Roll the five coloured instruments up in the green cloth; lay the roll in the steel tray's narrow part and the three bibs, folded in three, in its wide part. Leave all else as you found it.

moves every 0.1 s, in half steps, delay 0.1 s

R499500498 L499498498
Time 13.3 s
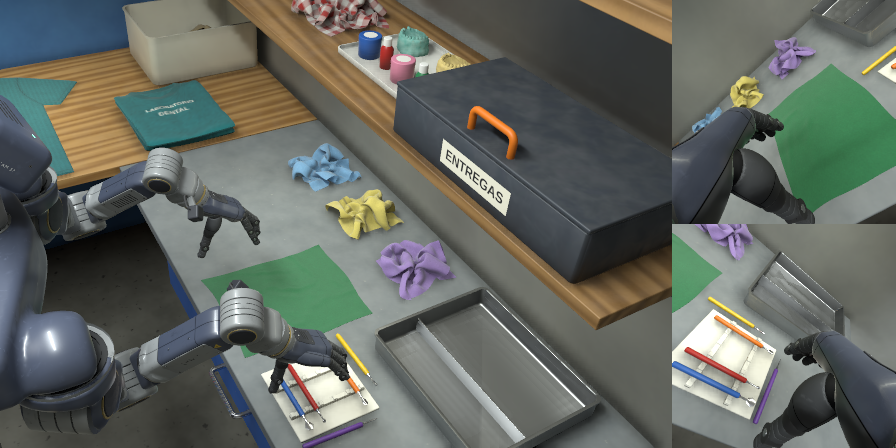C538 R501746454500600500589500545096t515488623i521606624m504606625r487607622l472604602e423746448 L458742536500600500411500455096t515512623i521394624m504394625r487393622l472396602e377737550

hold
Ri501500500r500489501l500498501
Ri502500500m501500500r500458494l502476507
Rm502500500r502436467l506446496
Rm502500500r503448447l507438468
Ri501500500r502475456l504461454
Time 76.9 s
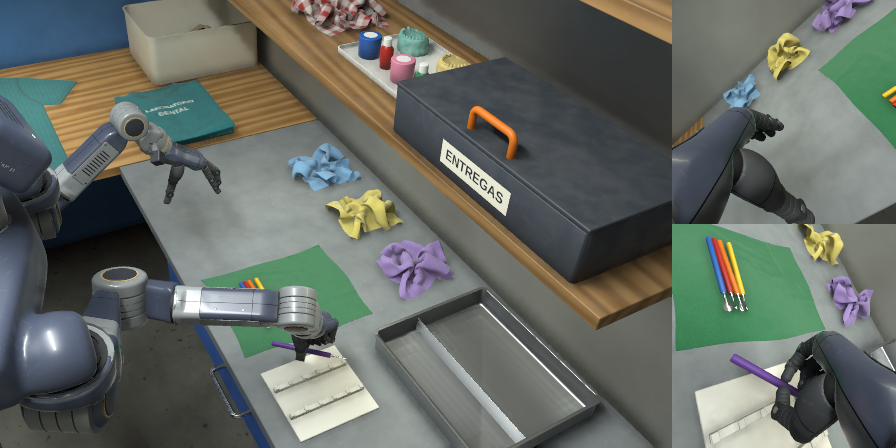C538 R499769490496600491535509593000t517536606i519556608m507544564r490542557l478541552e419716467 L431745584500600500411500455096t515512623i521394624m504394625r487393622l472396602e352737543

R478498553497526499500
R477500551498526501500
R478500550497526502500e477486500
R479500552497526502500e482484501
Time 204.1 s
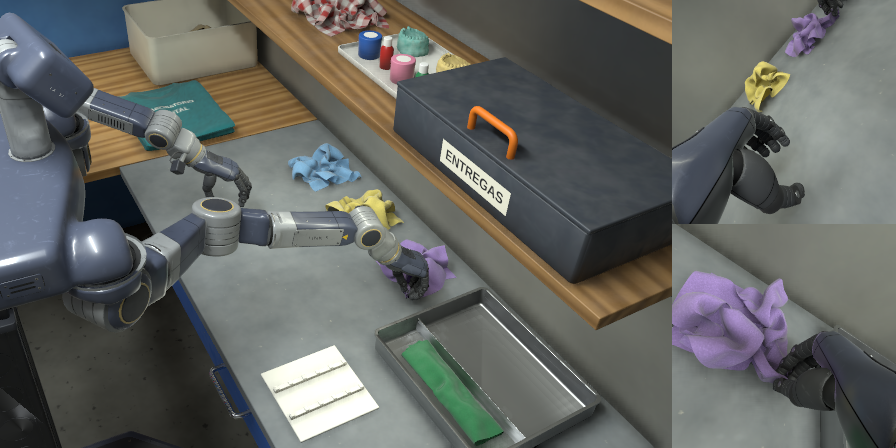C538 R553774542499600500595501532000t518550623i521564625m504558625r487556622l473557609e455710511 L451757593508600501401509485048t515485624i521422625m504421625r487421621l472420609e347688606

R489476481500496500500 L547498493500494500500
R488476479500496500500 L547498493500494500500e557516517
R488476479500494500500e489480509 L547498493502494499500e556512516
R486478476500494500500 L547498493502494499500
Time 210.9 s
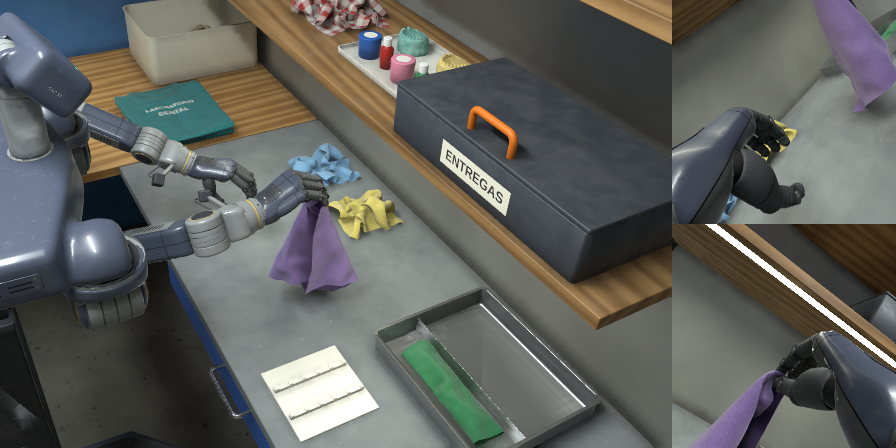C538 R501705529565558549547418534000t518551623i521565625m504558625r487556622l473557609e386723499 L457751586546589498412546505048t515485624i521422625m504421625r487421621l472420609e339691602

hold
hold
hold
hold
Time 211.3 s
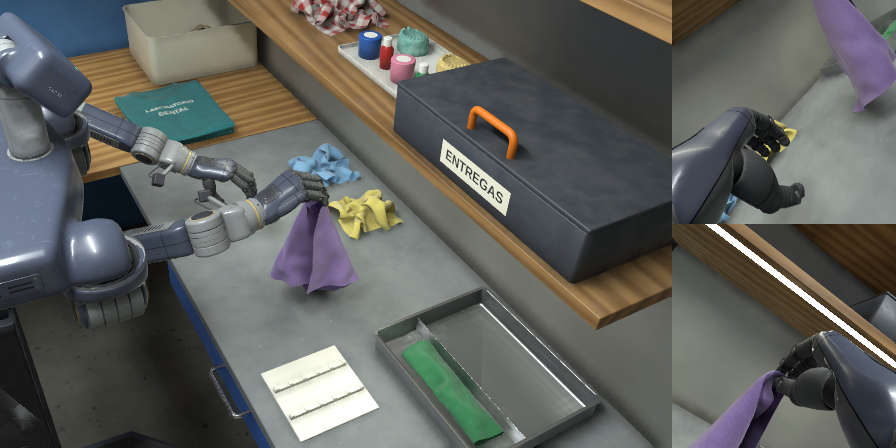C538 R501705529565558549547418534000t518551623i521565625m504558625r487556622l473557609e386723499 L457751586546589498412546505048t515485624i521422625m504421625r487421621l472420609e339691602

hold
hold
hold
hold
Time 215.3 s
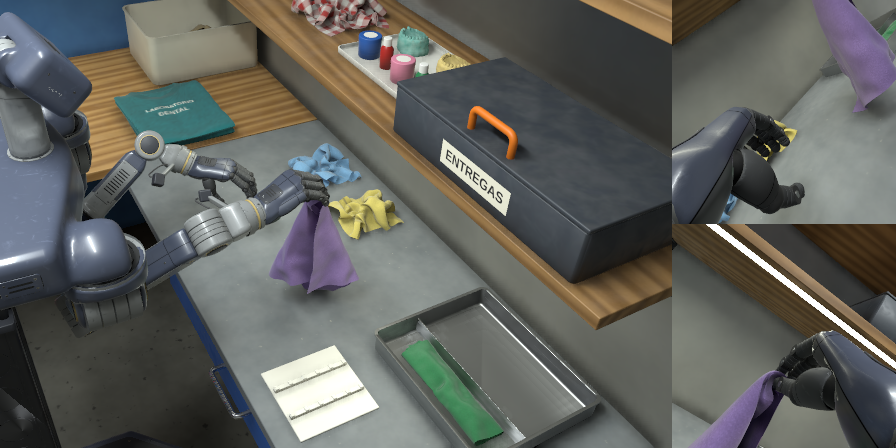C538 R502705529565558549546418534000t518551623i521565625m504558625r487556622l473557609e397744489 L457751586546589498412546505048t515485624i521422625m504421625r487421621l472420609e363763551

Re548544463
Re550538463
Re550534463
Re548528463
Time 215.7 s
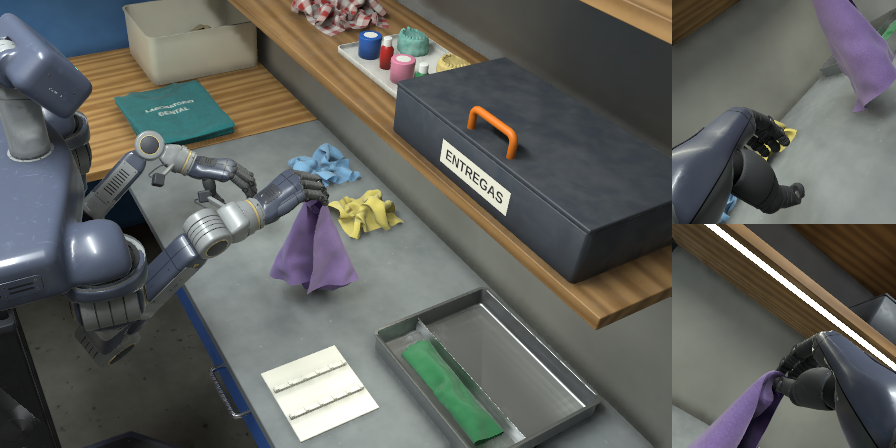C538 R501705529566557549546418534000t518551623i521565625m504558625r487556622l473557609e407754480 L457751586546589498412546505048t515485624i521422625m504421625r487421621l472420609e363763551

Re547524465
Re546520468
Re543516470
Re538512473
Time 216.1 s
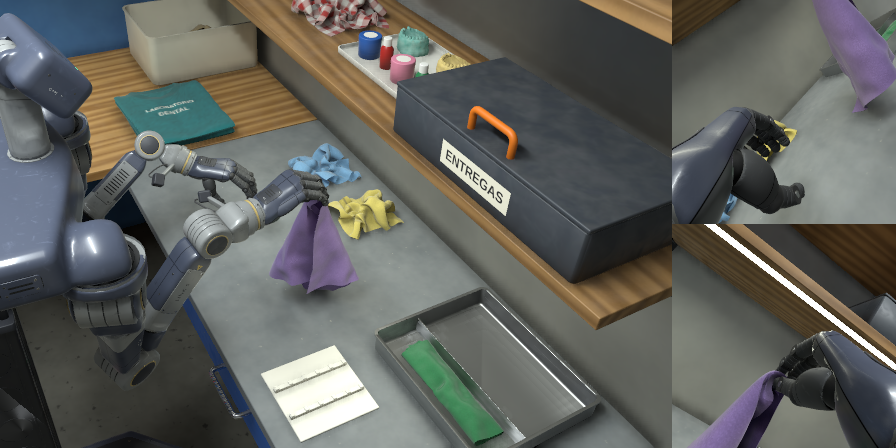C538 R501705529566557549546418534000t518551623i521565625m504558625r487556622l473557609e419761471 L457751586546589498412546505048t515485624i521422625m504421625r487421621l472420609e363763551

Re537510476
R499498498e535508477
Re530504480 Lt500497500i500504500m500503500r500503500l501503500
R499498498e522502489 L498498497496498498500t500493500m500502500r500504500l501504500e511504487
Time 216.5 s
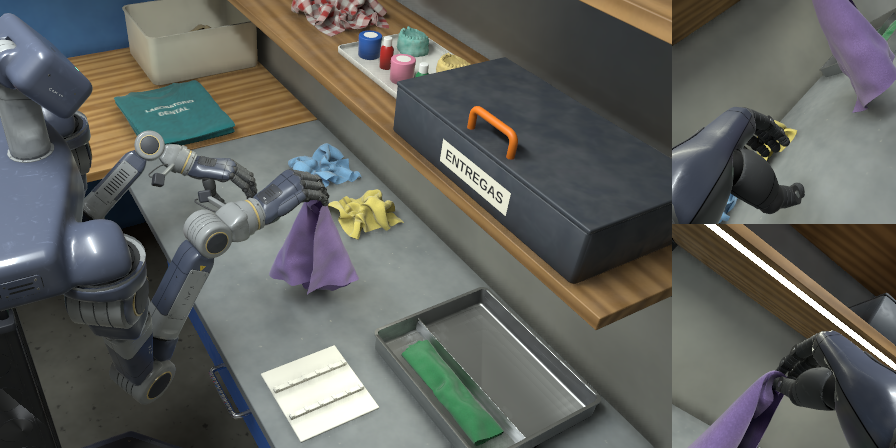C538 R501705529566557549546418534000t518551623i521565625m504558625r487556622l473557609e425763466 L457751586546589498412546505048t515485624i521422625m504421625r487421621l472420609e363763551

R499496498500502500500e512500500 L496496498491496496500t500498500i500502500m500502500r500502500l500502500e521508476
R497492499500504500500e506496510 L494494497485494495500t501493499i500504499m500502499r500502500l500501500
R497488502500504500500e503494517 L492494495483492494500t500501500i500501500m500502500e532508460
R497488502499504503500 L492494495483490494500t500501500e538508454
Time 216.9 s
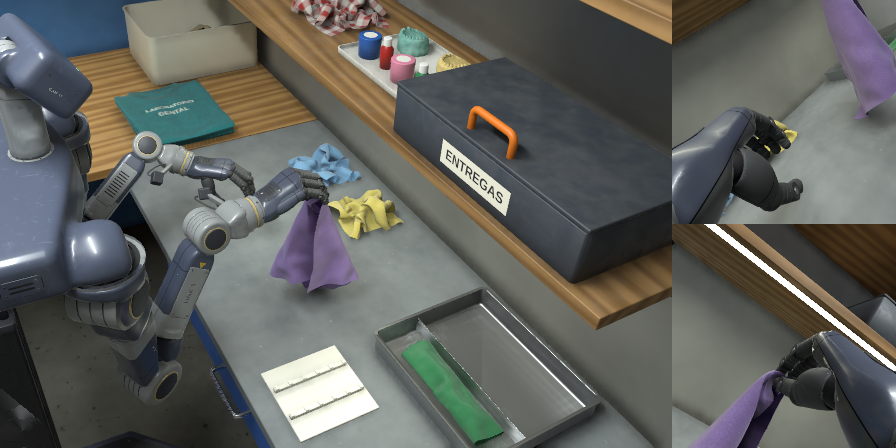C538 R501704530567557547547418533000t518551623i521565625m504558625r487556622l473557609e428762467 L456750585550586491414550496037t515478624i521427625m504425625r487424621l472423609e369765544

R498490501499506503500 L495496491481490495500e534504459
R498490504500506500500 L496496493481490495500
R496490505500506500500 L494494494480490493500
R496490505500508500500 L493494492480490493500
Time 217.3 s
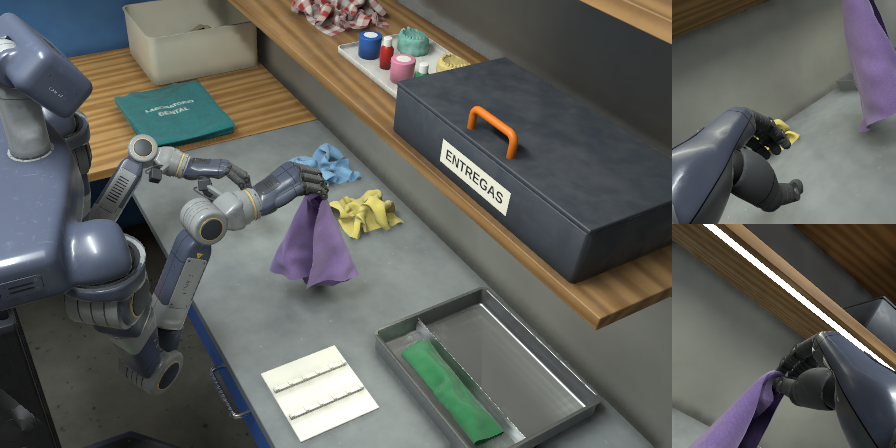C538 R501702530568559544550419531000t518551623i521565625m504558625r487556622l473557609e428761471 L455749584555582482417552481040t515481624i521426625m504425625r487425621l472423609e375766536

R496490505500508500500 L495496491483490494500
R496492505498508501500 L497496490483490494500e519498465
R498492504498508501500 L496494489481490495500e512498470
R496490505500508500500 L496496486480490493500e509496469
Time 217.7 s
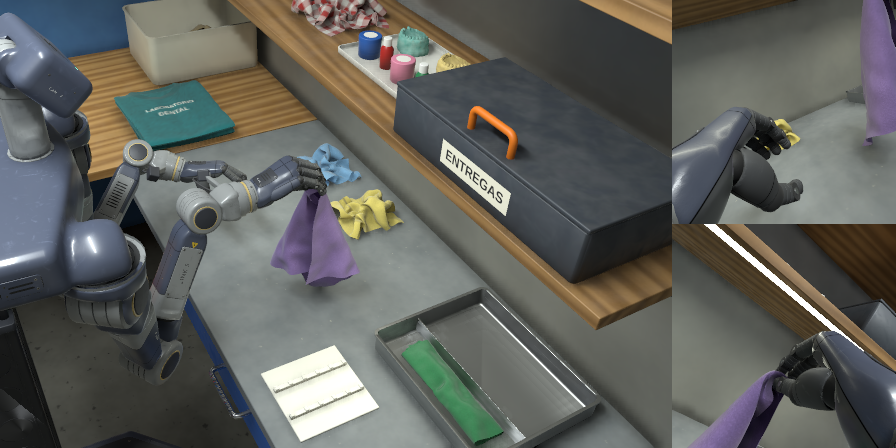C538 R501700532570559540552419529000t518551623i521565625m504558625r487556622l473557609e428759474 L455748582560577476421552469040t515481624i521426625m504425625r487425621l472423609e379765529

R496490505500508500500 L496496489480490493500
R497492506500510500500 L497496488481490495500
R495490508500510500500 L497496488483490494500
R494490506499510503500 L497498488482490492500
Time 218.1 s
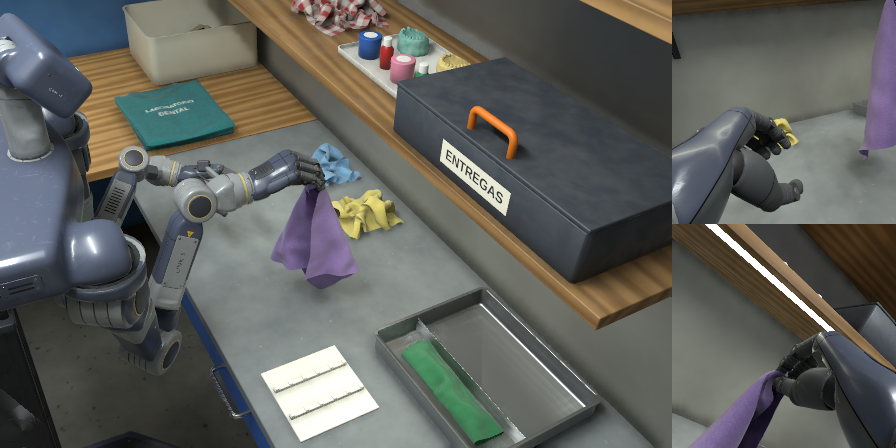C538 R500698533573559534554420525000t518551623i521565625m504557625r487556622l473557609e427758478 L454747579565570470426550455040t515481624i521426625m504425625r487425621l472423609e382764522

R495492508499510503500 L497498488480490493500
R495492508500510500500 L497496488481490495500
R497492506500510500500 L499496487481490495500
R497492506498510501500 L498498485483490494500
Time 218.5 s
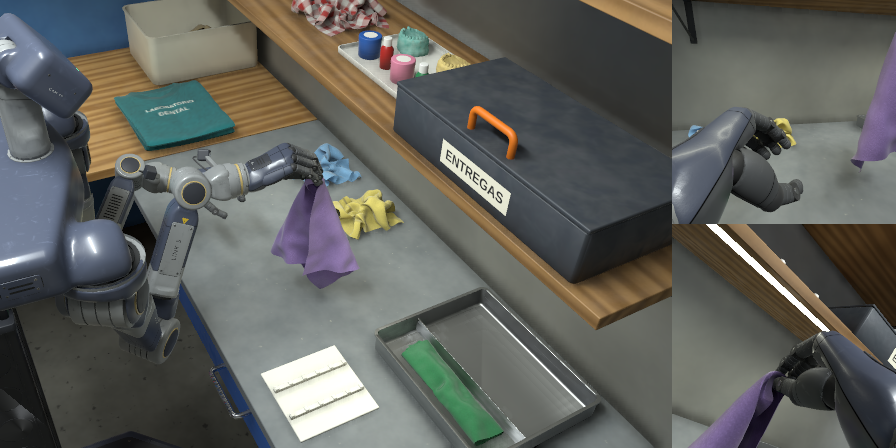C538 R500697535574560528557420521000t518551623i521565625m504557625r487556622l473557609e426755483 L454747577571561465432545442040t515481624i521426625m504425625r487425621l472423609e386761514

R495492508500510500500 L498498485483490494500
R493492509500510500500 L498498485480490493500
R495490508500510500500 L498500485480490493500e525474460
R495492508499512503500 L500500484483490494500
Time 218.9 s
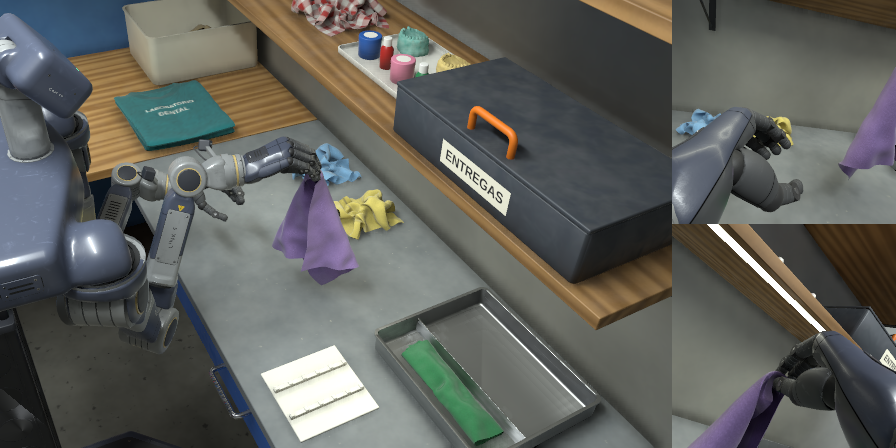C538 R499695537576561522558421517000t518551623i521565625m504557625r487556622l473557609e425753487 L454746573577552463440539430040t515481624i521426625m504425625r487425621l472423609e390757505

R494492510499512503500 L500498481483490494500
R494492510500512500500 L503498477480490493500
R494492510500514500500e506488518 L503500477480490493500
R493494511501514502500e511486519 L505500476481490495500
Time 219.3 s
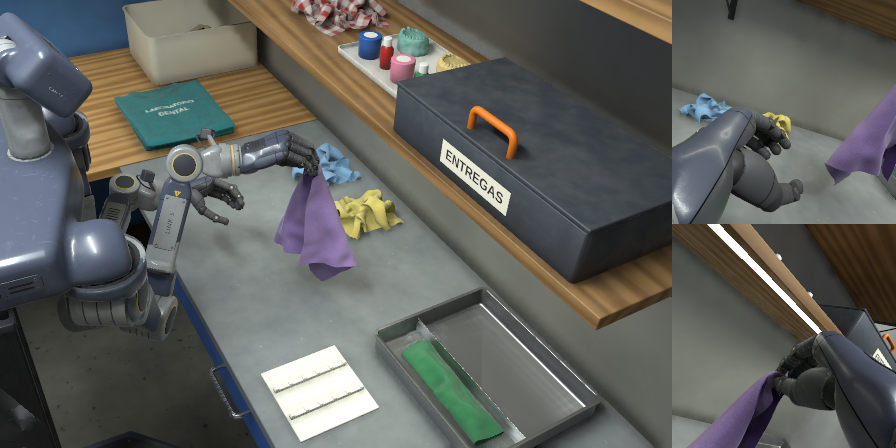C538 R498694539577562515561421512000t518552623i521565625m504557625r487556622l473557609e424749491 L455746569582542462447530420040t515481624i521426625m504425625r487425621l472423609e395750495

R495492512501514502500e511484519 L505498474481490495500
R495492512500514500500 L504498472482490492500
R494494513498516501500 L506500471482490492500
R492494514499516503500 L508500470481490495500
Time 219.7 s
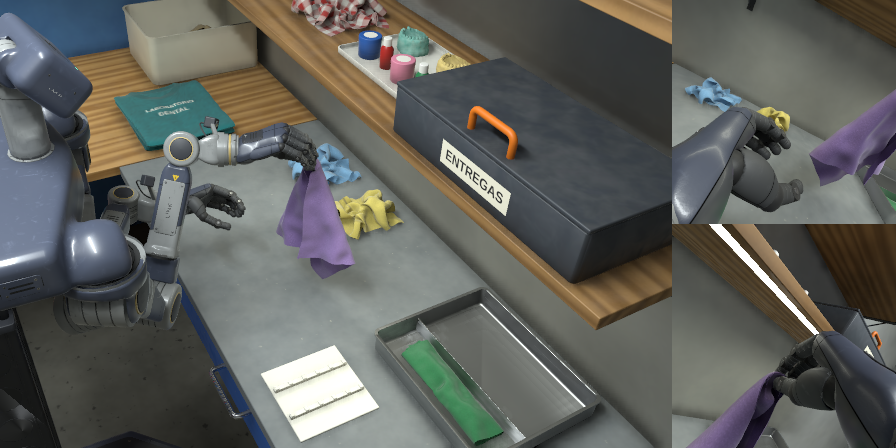C538 R497692542578563504563422504000t518552623i521565626m504557625r487556622l473557609e426745497 L457745563588531463457519412040t515481624i521426625m504425625r487425621l472423609e399737483

R492492514501516502500 L508498470481490495500
R493492516500516500500 L507498468482490492500e479454464
R493494516500516500500 L507500468482490492500e461460465
R492494514501516502500 L507500473484492496500e468466473
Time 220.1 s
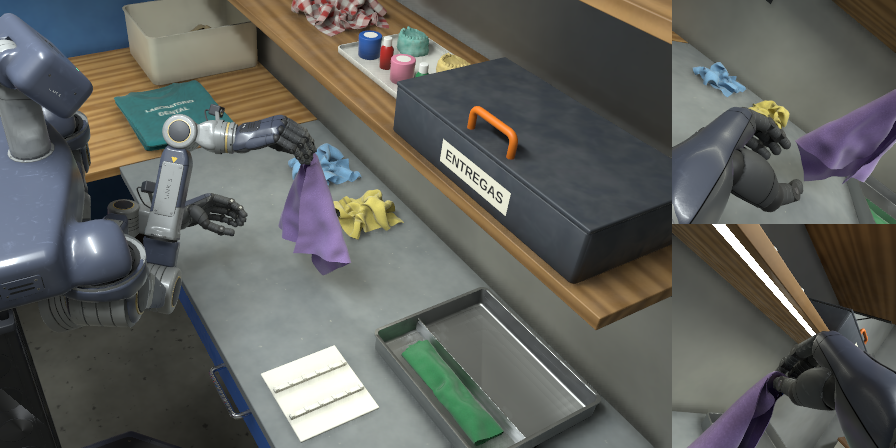C538 R496691545577563495563423497000t518552623i521565626m504557625r487556622l473557609e426741500 L459745557591523466463508407040t515481624i521426625m504425625r487425621l472423609e397728476

R494494510501512502500 L506500478486494496500e476472479
R497496506500508500500 L504500484491496496500
R497498502500506500500 L504500486494498497500
R497498499 L502500492497498499500
